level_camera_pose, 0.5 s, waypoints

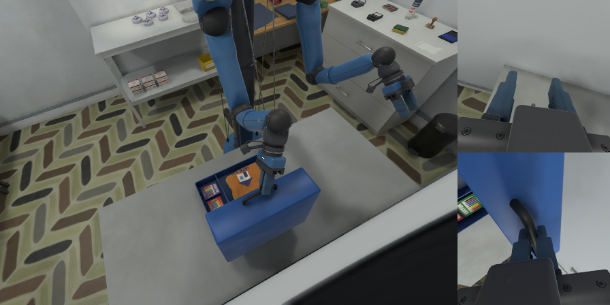R 68 639 274, -19 76 -62, 36 -54 -76, 12. L 640 626 573, 45 57 -69, -84 0 -55, 46. Base. Camera 1823, -6 83 55, 100 8 0
R517660319481576438536446424012 L660656393545557431416500445046 B500500500

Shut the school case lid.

R509662336485569429533436431009 L660656394545557431416500445046
